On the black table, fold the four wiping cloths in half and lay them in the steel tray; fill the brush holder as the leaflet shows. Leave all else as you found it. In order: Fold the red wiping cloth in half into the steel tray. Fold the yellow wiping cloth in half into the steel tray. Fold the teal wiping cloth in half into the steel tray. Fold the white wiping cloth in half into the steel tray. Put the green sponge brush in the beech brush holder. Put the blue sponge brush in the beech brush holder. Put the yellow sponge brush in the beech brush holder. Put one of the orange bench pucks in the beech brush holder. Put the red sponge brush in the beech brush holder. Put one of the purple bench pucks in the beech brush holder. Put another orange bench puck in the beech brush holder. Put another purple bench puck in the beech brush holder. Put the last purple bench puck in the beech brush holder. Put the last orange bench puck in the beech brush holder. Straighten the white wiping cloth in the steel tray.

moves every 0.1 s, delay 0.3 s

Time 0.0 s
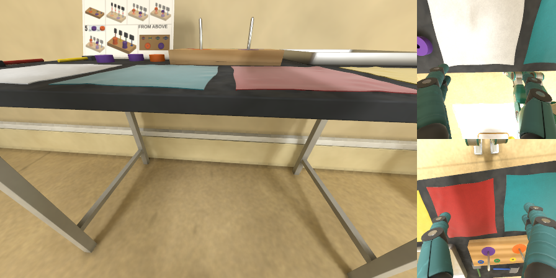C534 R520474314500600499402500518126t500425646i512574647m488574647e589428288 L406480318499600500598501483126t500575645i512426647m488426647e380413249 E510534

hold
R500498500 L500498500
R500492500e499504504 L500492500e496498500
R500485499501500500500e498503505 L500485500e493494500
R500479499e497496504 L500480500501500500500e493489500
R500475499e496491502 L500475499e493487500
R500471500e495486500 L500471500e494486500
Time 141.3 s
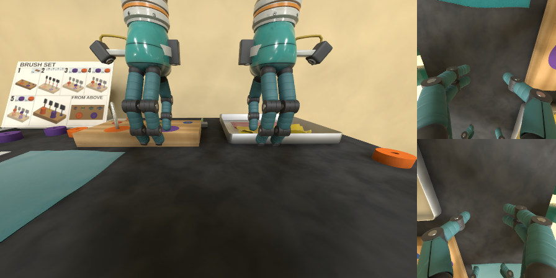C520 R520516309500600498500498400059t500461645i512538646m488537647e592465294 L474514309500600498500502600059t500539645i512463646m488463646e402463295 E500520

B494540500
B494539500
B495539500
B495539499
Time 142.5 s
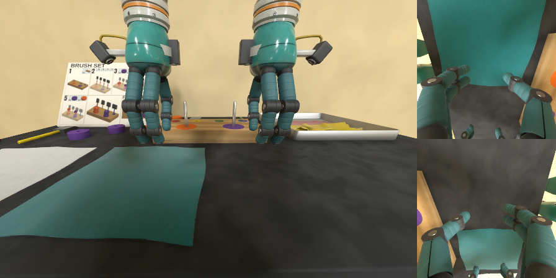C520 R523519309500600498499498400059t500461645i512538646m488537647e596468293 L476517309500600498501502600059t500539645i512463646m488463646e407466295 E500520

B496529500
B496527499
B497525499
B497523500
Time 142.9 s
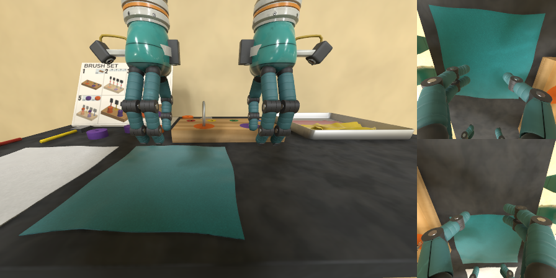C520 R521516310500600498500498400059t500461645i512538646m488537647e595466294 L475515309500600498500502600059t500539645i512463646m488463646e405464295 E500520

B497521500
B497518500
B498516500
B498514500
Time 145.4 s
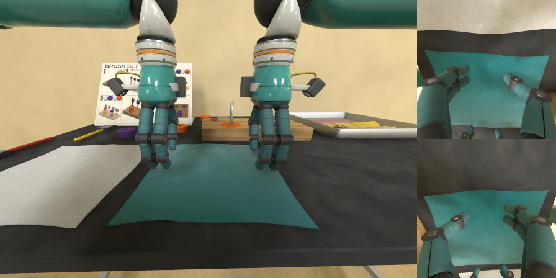C520 R528533309500600498496498400059t500461645i512538646m488537647e599476290 L481531310500600498504502600059t500539645i512463646m488463646e409474295 E500520

R500502500
L500500500
hold
hold
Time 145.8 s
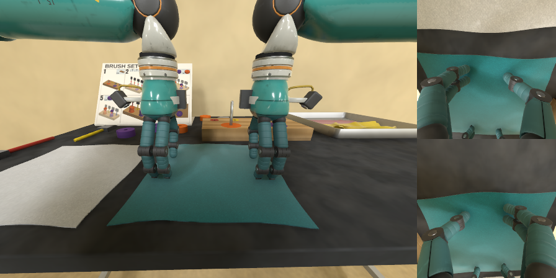C520 R528537309500600498496498400059t500461645i512538646m488537647e599479290 L481535310500600498504502600059t500539645i512463646m488463646e409476294 E500520

R500501500 L500501500
R500502500 L500503500
R500503500 L500504500
R500504500 L500503500
R500504500 L500504499
hold
R500504500
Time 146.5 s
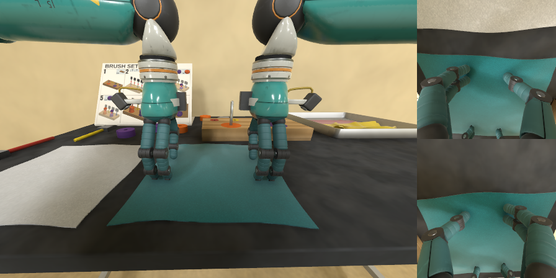C520 R528537309500600498496498400059t500461645i512538646m488537647e599479290 L481536310500600499504501600059t500539645i512463646m488463646e409477294 E500520

L500503500t500500501i500499501m500499501
Ri500500501
R500503500
hold
Li500499500
hold
Li500498500
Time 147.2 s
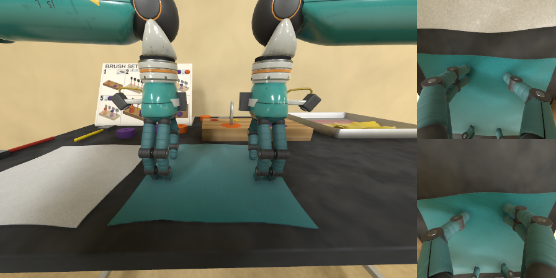C520 R528538309500600498496498400060t500461645i512538646m488537646e599479290 L481536311500600499504501600059t500539646i512463647m488463647e409477295 E500520

hold
R500503500500500500500m500501501
R500503500499500499500
hold
Rm500499500 Lt500499500i500500501
Rt500506499i500496499m500496499 L500503500t500495499i500504500m500504500
Rt500511499i500491499m500491499 Lt500490498i500507499m500508499
Rt500515497i500489498m500489498 Lt500487498i500510499m500510499
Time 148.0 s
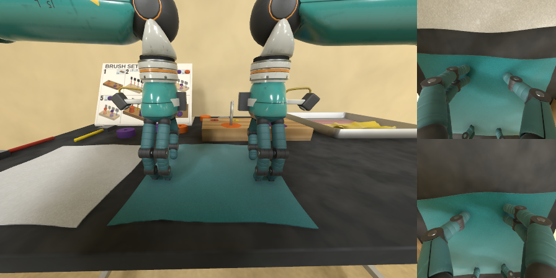C520 R528537309501600497496497400059t500461645i512538647m488537647e598479290 L481536311500600499504501600059t500538646i512463647m488462647e409477295 E500520

Rt500516497i500488498m500487498 L500503500t500486497i500512498m500512498
Rt500513498i500490499m500489499 Lt500489498i500511498m500513498
R501503501t500505500i500494500m500492500 Lt500495499i500507499m500510499
Rt500500501 Lt500499501i500503500
Rt500498502 L500503501t500501502i500501501m500504501
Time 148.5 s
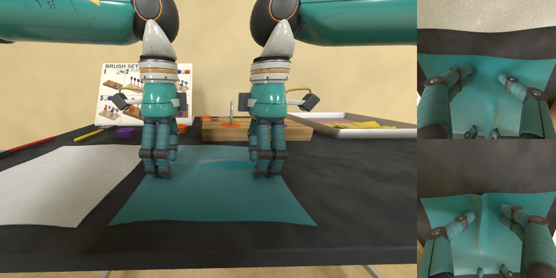C520 R528538309501600497496497400039t500474643i512529645m488530645e598479290 L481536310500600498504502600042t500527644i512470646m488466646e409477295 E500520

Rm500496500 Lt500502502i500499501
R501504502t500498501i500500501 Lt500503501m500503501
Rm500497500 Lt500502501i500500501
Rt500497501 Lt500502501i500500501
R501503502t500495501i500502500m500499500 Lt500504501i500498501m500501500
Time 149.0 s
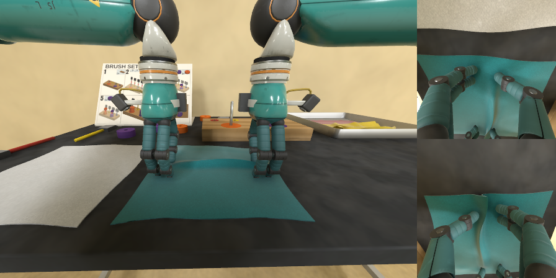C520 R528538308501600496496496400030t500478644i512524645m488527646e599479290 L481536310500600498504502600031t500522644i512476645m488473646e409477295 E500520

Rt500492502i500505501m500502501 Lt500508501i500495500m500498500
Rt500490502i500507501m500504501 Lt500510501i500493500m500496500
Rt500490502i500507501m500505501 L500503502t500510502i500492501m500495501
Rt500489501i500507500 Lt500510502i500492501m500495501
Rt500489501i500507500m500505500 Lt500510502i500493501m500495501
Rt500489501m500505500 Lt500511501m500495501
Rt500491501i500505500m500506500 Lt500511501i500494501m500495501
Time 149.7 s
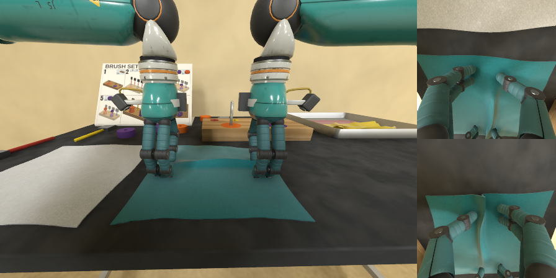C520 R528538309501600497496497400037t500474645i512528646m488528646e599479290 L481536310500600498504502600038t500527644i512472646m488471646e409477295 E500520

Rt500491502i500503501m500505501 Lt500510501
Rt500497501i500499501m500500501 Lt500505501i500497501m500498501
Rt500505500i500495500m500495500 Lt500494500i500504500m500504500
Rt500515497i500489498m500488498 Lt500485497i500510498m500510498
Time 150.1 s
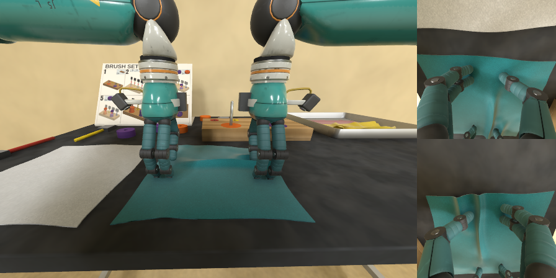C520 R528538309501600497496497400047t500468645i512533646m488532646e599479290 L481536311500600499504501600046t500532645i512468646m488470646e409477295 E500520

R501503501t500522494i500483496m500482496 Lt500477494i500516496m500516496
R500503500t500522493i500482496m500482496 Lt500475492i500518495m500518495
Rt500513496 Lt500484495i500513497m500514497
R500502500t500503501i500495500m500494500 Lt500496500i500505500m500506500
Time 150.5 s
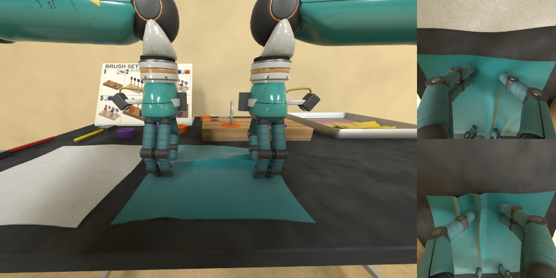C520 R528538309501600497496497400037t500474644i512528646m488529646e599479290 L481536311500600499504501600039t500528644i512472646m488473646e410477295 E500520

Rt500497504i500500502m500499502 L500501499t500517507i500489504m500488504
R500502500t500495504i500502502 Lt500520507i500486504m500485504
R500500500i500502502 L500500500i500485504m500483504
R500501500t500499501i500501501m500500501 Lt500514503i500488503m500486503
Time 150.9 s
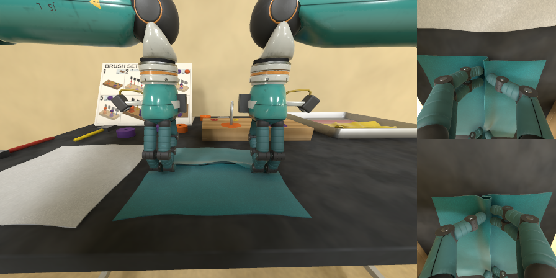C520 R528538309501600497496497400007t500490640i512514643m488514643e599479290 L481537310500600498504502600006t500510640i512486643m488488643e410477294 E500520

Rt500500501i500500501 Lt500512502i500490502m500489502
Lt500510502m500490502
Lt500509501i500492501m500491501
Ri500500501m500500501 Lt500507501
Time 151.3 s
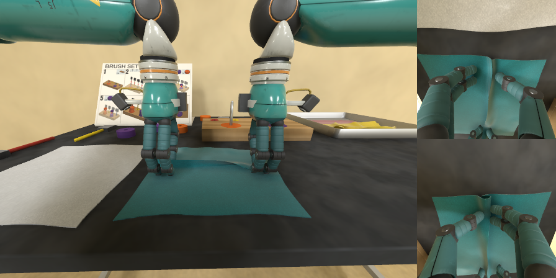C520 R528538309501600497496497400010t500487643i512515644m488513644e598479290 L481536311500600499504501600036t500527645i512474646m488474646e410477295 E500520

Rt500499501
Rt500498501i500501501m500501501 Lm500495501
Lt500504501m500496501
Rt500497501m500502501 Lt500503501i500497501m500497501
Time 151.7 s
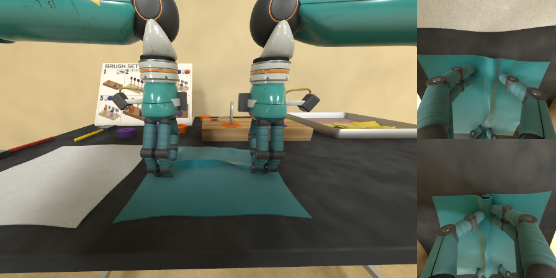C520 R528538309501600497496497400009t500487644i512514645m488513645e598479290 L481536311500600499504501600044t500531645i512470647m488470647e410477295 E500520

Rt500496501i500502501m500503501
R500503500t500495502 Lt500502501i500498501m500498501
Rm500504502
Rt500494502i500503502 Li500499501m500499501
Rm500505502 Lt500501501
Rt500493502i500504502m500506502 L499503500
Rt500493502m500506502 Li500499500m500499500
Rt500493502i500505502m500507502 Lt500500501i500500501m500501500
Rt500493502 Li500501500
R500503500t500494503i500506502m500507502 Lt500499500
Rt500494503 Lm500501499
Ri500506502m500506502 Lm500501499
Ri500505502m500505502 Lt500498499i500502499
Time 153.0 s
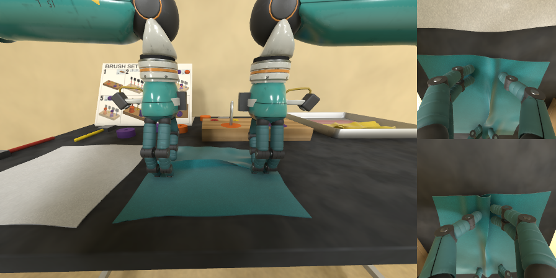C520 R528538309501600497496497400015t500483645i512515646m488515646e598479290 L481535311500600499504501600043t500531647i512470647m488471647e409477295 E500520

Lm500501500
R500503500t500494502m500504502 Li500503499
hold
Rt500494502m500503501 L499504499t500497499
Rm500503501 Li500502500
R500503500
Ri500503501 Lt500497500
Rm500502501
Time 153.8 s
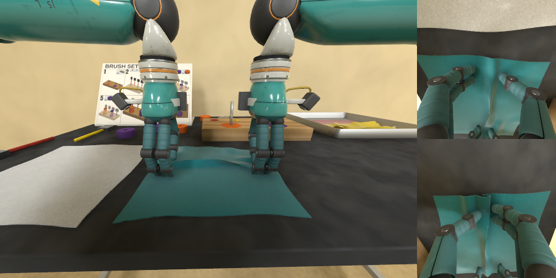C520 R528537309501600497496497400019t500482646i512517647m488518647e598479290 L481536311500600499504501600041t500530645i512472646m488472646e409477295 E500520

Rt500495501 Lt500497500
hold
Ri500502500m500501500
Rt500496501
L499503500t500496500
Rt500497501
Ri500501500
L499504499
Rt500498501m500500499
R500504500m500499500
Ri500500501
R500503500i500499500m500499500
Rt500498500
Rt500499500
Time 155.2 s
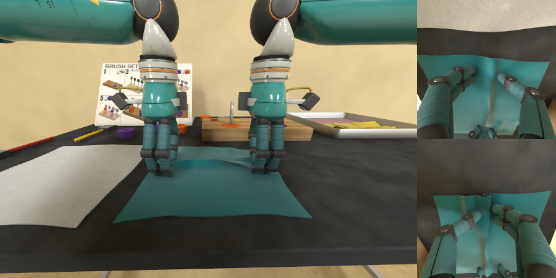C520 R528537309501600497496497400020t500481646i512518647m488517647e598479290 L481536311500600499504501600040t500529646i512472646m488472647e409477295 E500520

hold
Ri500499500m500499500 L499503499
R500503500
Rt500500501
L499504499t500497499m500501500
Ri500498500
Rt500501500 Li500500501
Lm500501501
Ri500498499
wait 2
Rt500501500 Lt500501500i500498500
Ri500501501 L500503501
Rt500502499i500500501m500499499 Lt500498501i500502500m500503500
R500504499t500502500m500499500 Lt500493499i500506499m500507499
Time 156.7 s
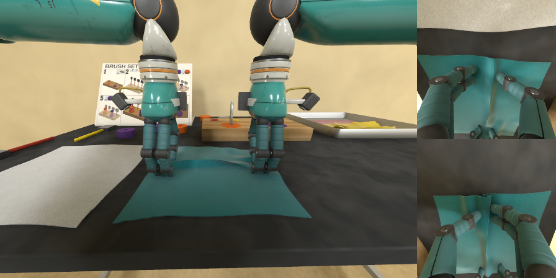C520 R528537309501600497496497400018t500482646i512516646m488517647e598479290 L481536310500600498504502600036t500527645i512474647m488473647e409477295 E500520

Lt500485496i500513497m500513497
Rt500503500m500499500 L499504500t500479492i500518494m500518494
Rt500502500i500499500 Lt500484494i500514496m500517495
R500503499t500505498i500496499m500497499 Lt500493498i500507498m500511497
Rt500509497i500493498m500494498 Lt500502502i500501501m500502501
Rt500510496i500492497m500494498 L500502500t500505504i500498503m500498503
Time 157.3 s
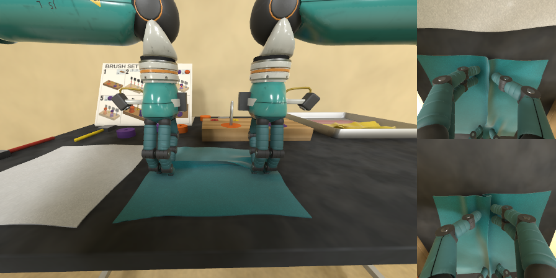C520 R528537309501600497496497400017t500482646i512516647m488516647e598479290 L481536310500600498504502600008t500511640i512487643m488484644e409477295 E500520

Rt500506498i500494498 L500503500t500506504i500497503m500497503
R500503501t500501500i500496499m500498500 L500504500t500505503i500496503m500496503
Rt500498501i500500501m500500501 L500505500
R500503501
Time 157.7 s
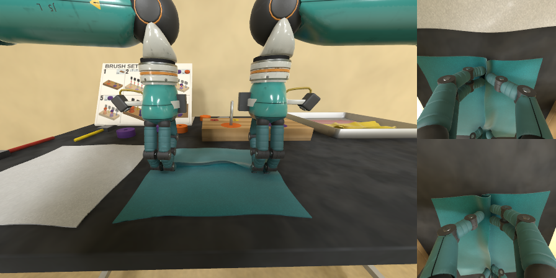C520 R528538309501600497496497400004t500490643i512511645m488511645e598479290 L481537311500600499504501600002t500510641i512491643m488490643e409477294 E500520

Rt500497502i500501501m500501501 L500504500t500505503
hold
Lm500495503
Rt500496502i500502501m500502501 L500504500t500507503i500494503m500494503
Ri500503501 Lt500509503i500492503m500492503
R500503501t500495502m500503501 L500503500t500510503i500490503m500490503
Ri500504501 Lt500511503i500490502m500489502
Rt500494502 Lt500511503i500489502m500489502
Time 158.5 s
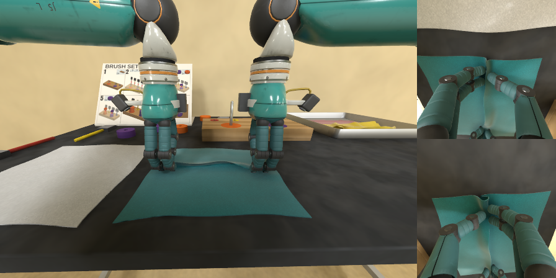C520 R528538309501600497496497400003t500490643i512510646m488511646e598479290 L481536311500600499504501600003t500511643i512490644m488490644e409477295 E500520

Rt500493503i500504502m500503502 Lt500511503i500489502m500489502
Rt500492503i500504502m500504502 Lt500511503i500490502m500491502
Rt500495502i500503501m500503501 L500504500t500506502i500495502m500495502
R500503500t500495502i500502501m500502501 Lt500498500i500502500m500502500
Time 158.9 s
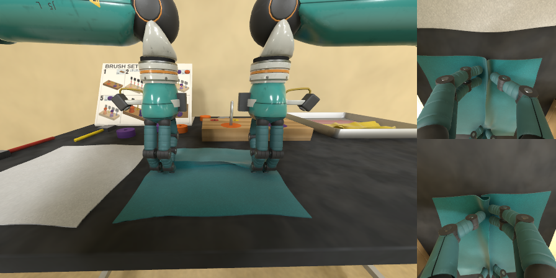C520 R528538309501600497496497400005t500489644i512512646m488512646e598479290 L481536311500600499504501600015t500516644i512484645m488484645e409477295 E500520

L500504500t500492498i500507499m500507499
Rt500494502i500503501 L500503500t500486495i500511497m500511497
Rt500496502i500502501 Lt500483493i500514496m500513496
Rt500501500i500498500m500499500 Lt500485493i500514495m500513495
Rt500505499i500496499m500496499 L500502501t500494498i500508498m500507498
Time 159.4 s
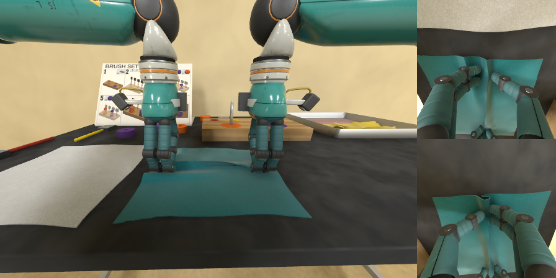C520 R528538309501600497496497400006t500488644i512512646m488512646e598479290 L481536310500600498504502600010t500512643i512484645m488485645e410477295 E500520

Rt500507498i500494498m500494498 L500503500t500499501i500503500m500502500
Rt500506498 Lt500502502i500501501m500500501
Rt500504499i500496499m500496499 Lt500503502i500499501m500498501
Ri500498499 Lt500503502m500498502
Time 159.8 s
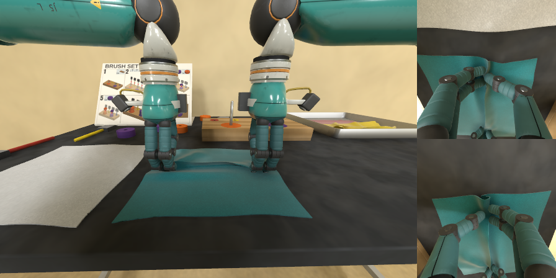C520 R528538309501600497496497400004t500490644i512511646m488511646e598479290 L481537310500600498504502600000t500505640i512491643m488492643e410477295 E500520

L500504501t500504502i500498502m500497502
Rt500504498i500497499m500495498 Lt500507504i500494503m500494503
Rt500507497i500495498m500493497 Lt500502502i500498502m500498502
L500503500t500497499i500502500m500502500
R501503500t500507497m500494498 Lt500495498i500504499m500504499
Rt500510496i500492497m500492497 Lt500494498i500505499m500505499
Rt500518490i500485493m500485493 Lt500491496i500508498m500507498
R500503500t500523485i500480490m500480490 Lt500487494i500510496m500510496
Rt500522486i500481490m500480490 Lt500479487i500518492m500517492
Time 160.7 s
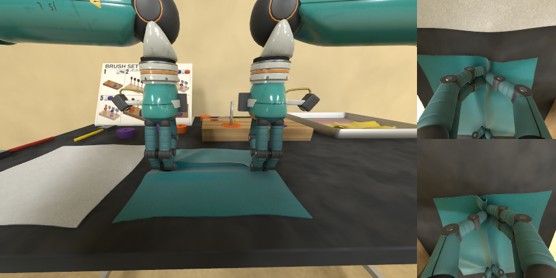C520 R528538309501600497496497400000t500493643i512508645m488509645e598479290 L481536310500600499504502600000t500506642i512492644m488492644e410477295 E500520

Lt500477486i500519491m500518491
Lm500519491
Lt500478486
L499503501
Li500519491
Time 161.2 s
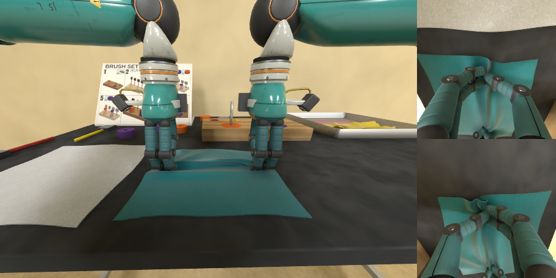C520 R528538309501600497496497400000t500497641i512505644m488506645e598479290 L481536310500600498504502600000t500505642i512493644m488493644e410477295 E500520

hold
hold
R500499500 L499499501t500478485
R500494500 L499493501
R501487500t500520487m500481490 L500486501t500477485m500519490
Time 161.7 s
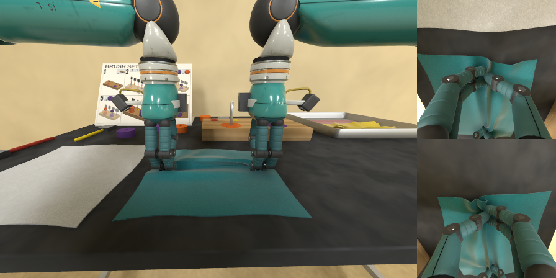C520 R528538309501600497496497400000t500497641i512505644m488506645e598479290 L481536310500600498504502600000t500505642i512493644m488493644e410477295 E500520

R501481500t500516490m500482490 L500480500
R500478500i500488494m500490495 L500478500
R500479500 L500479500
R500487500t500514491i500487494 L500488500
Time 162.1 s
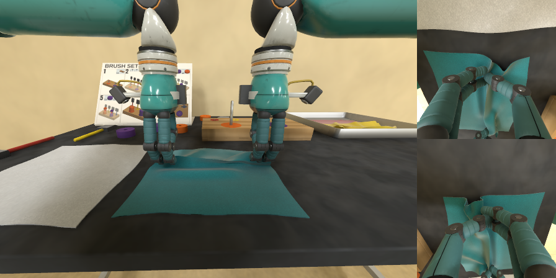C520 R528532309501600497496497400000t500504638i512499641m488495640e599476290 L481531310500600498504502600000t500504642i512494644m488494644e409474295 E500520

Rm500491495
Rt500515490
R500500500t500514491m500491495 L500500500
Rt500510494i500491496m500494498
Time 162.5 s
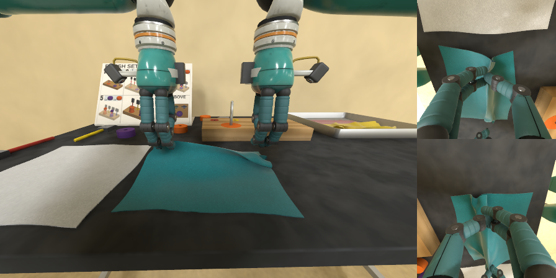C520 R528527309501600497496497400000t500504639i512499642m488495640e599474291 L481525310500600499504501600000t500504642i512494644m488494644e410472295 E500520

R500500502t500506496i500494498m500498500 L500501501
R500501504t500494501i500504502m500508503 L500504501
R500501506t500483504i500513504m500517505 L500507502
R500501509t500481505i500516504m500519506 L500509503
R500501510i500515504m500518506 L500510504
R500501510t500483506 L500510504
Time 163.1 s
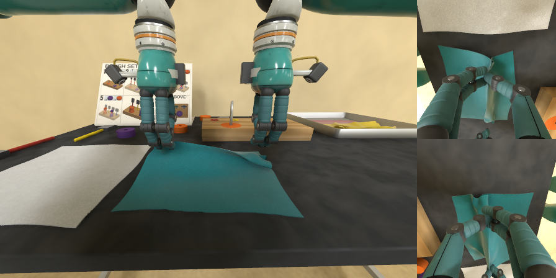C520 R528526310501600497496497400000t500503640i512500643m488496641e598474291 L481526311500600498504502600000t500504642i512494644m488494644e410472295 E500520

R500501510t500492503i500504501 L500510504
R500501510 L501510504
R500501509i500499500m500501500 L501509503
R500501507t500501500 L500507502
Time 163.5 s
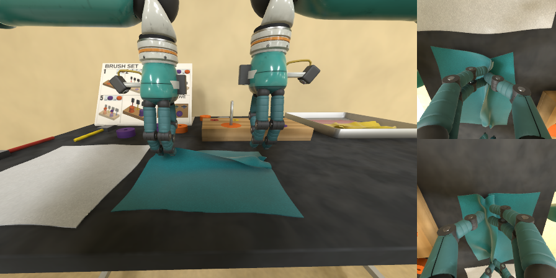C520 R528527314501600496496496400010t500486644i512514647m488512647e597474291 L481530312500600498504502600000t500504642i512494644m488494644e410474295 E500520

R499500504m500499500
L500501501t500478486i500519490
R500500500
Rt500501501 L500501500
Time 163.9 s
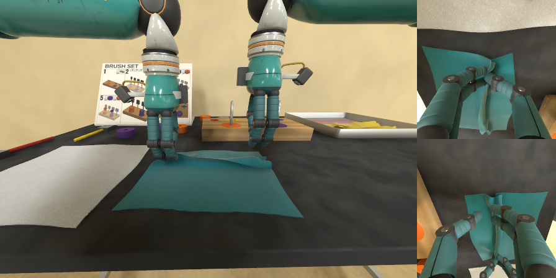C520 R528527317501600496496497400014t500484645i512514647m488515647e596474292 L481533314500600498504502600000t500504642i512494644m488494644e410476295 E500520

Ri500499500
Lt500482490i500515493m500514493
Rm500499499 Lt500497497i500502498m500502498
Lt500512502i500491501m500491501
Lt500516503i500488502m500488502
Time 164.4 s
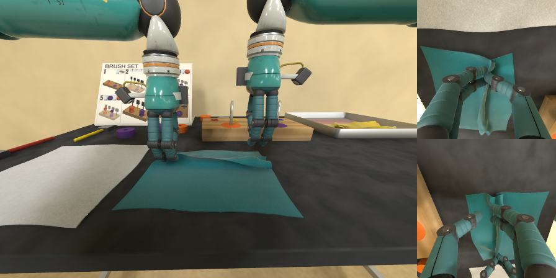C520 R528527318501600497496497400012t500485645i512514647m488514647e596474292 L481533314500600498504502600000t500504642i512494644m488494644e410476295 E500520

Lt500517504i500487502m500486502
Lt500509502i500493501m500492501
Lt500502501m500497501
hold
